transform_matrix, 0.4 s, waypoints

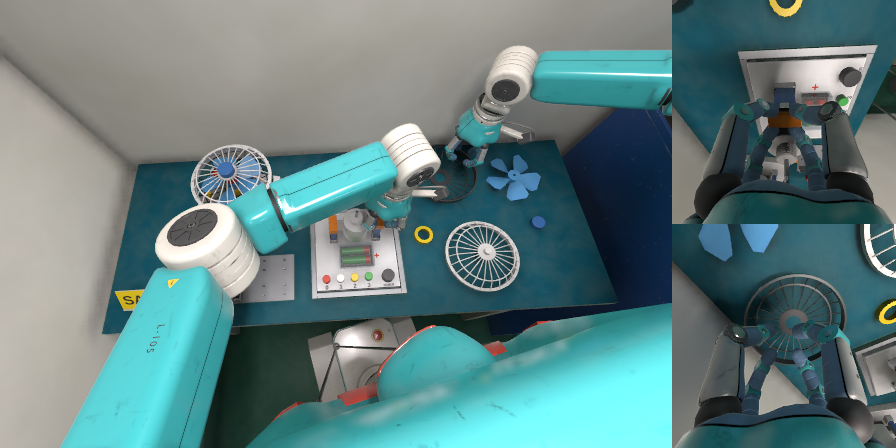R 485 -295 96, -1 1 -100, 0 100 1, 30, tips 0 -22 123, 21 0 123, 0 21 123, -21 0 123. L 385 -57 112, 2 7 -100, -87 -49 -5, 20, tips 0 17 122, 17 0 122, 0 -17 122, -17 0 122. Base. Camera 168 91 694, 37 -9 -93, -29 -96 -2
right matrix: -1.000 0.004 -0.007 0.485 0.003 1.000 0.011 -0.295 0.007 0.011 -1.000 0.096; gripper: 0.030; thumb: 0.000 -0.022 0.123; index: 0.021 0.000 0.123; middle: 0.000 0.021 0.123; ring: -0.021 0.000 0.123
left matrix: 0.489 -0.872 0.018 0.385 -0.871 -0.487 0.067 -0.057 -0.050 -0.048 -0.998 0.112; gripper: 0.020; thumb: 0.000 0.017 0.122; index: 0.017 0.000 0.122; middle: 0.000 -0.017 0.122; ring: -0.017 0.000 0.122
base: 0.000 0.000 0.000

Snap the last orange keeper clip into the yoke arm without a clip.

left matrix: 0.489 -0.872 0.018 0.385 -0.871 -0.487 0.066 -0.057 -0.049 -0.048 -0.998 0.102; gripper: 0.006; thumb: 0.000 -0.004 0.109; index: -0.015 -0.002 0.099; middle: 0.000 0.015 0.099; ring: 0.014 -0.002 0.100
base: 0.000 0.000 0.001
